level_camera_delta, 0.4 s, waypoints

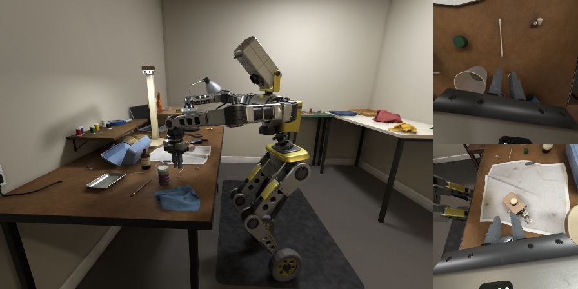R -185 264 1443, 13 69 -71, -98 0 -18, 22. L -185 369 922, 2 100 4, 89 0 -45, 16. Base. Camera 424, 0 28 96, 100 0 0

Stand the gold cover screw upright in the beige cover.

R501500500501499500500 L500518476495508502500 B500500499
